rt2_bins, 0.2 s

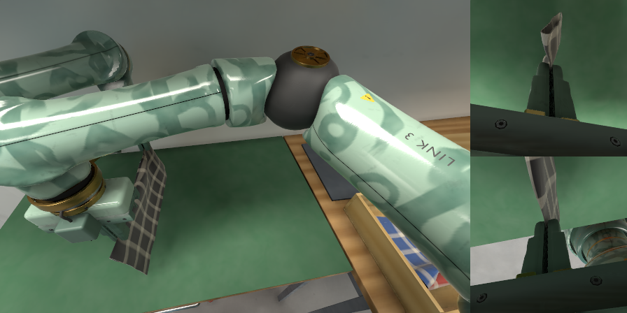R 344 163 164, -1 1 -100, -1 -100 -1, 2. L 575 158 164, 0 1 -100, 0 -100 -1, 2. Base. Head -10 46. Camera 180 -13 492, 68 -12 -72, -17 -98 0

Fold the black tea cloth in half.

0 128 128 128 128 128 128 255 128 128 128 128 128 128 255 128 128 128 128 128
